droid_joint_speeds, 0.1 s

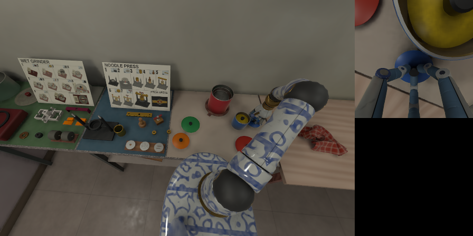R joints 39 59 8 79 -10 44 -29, 517 -308 24, -1 0 -100, 100 3 -1, 16, tips 0 -16 146, 14 8 146, -13 8 146. Torso joints 587. Base. Head 5 58. Camera 9 157 795, 53 5 -85, 9 -100 0

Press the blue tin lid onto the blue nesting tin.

[0.01, -0.16, 0.02, 0.05, 0.02, 0.11, -0.01, 0.99, 0.000, 0.000, 0.000, 0.000, 0.000, 0.000, 0.000, 0.000, 0.000, 0.000, 0.000, 0.000, 0.00, 0.00, 0.00]
